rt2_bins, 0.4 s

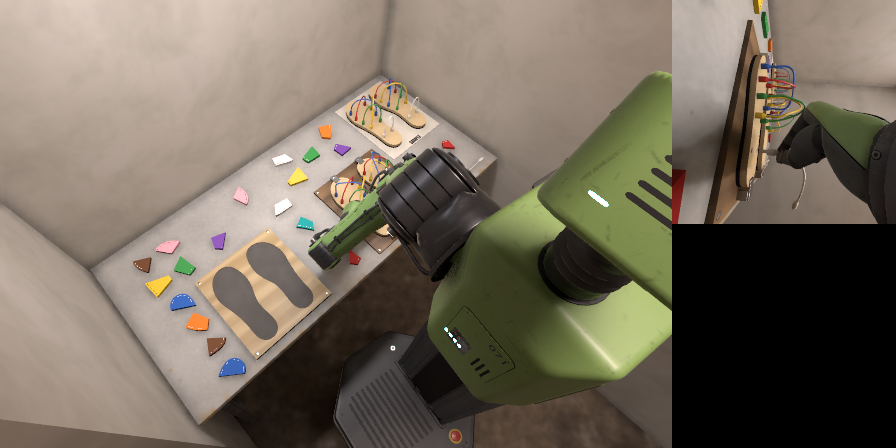R -101 -438 75, -84 24 -48, -39 -89 24, 0, tips 13 41 124, 16 52 126, 6 44 67, -10 42 60. Base. Camera 331 4 1105, -28 -41 -87, -84 55 1

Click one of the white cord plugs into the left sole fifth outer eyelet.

0 128 127 124 128 128 126 255 128 128 128 128 128 128 128 128 128 128 128 128 128 128 128
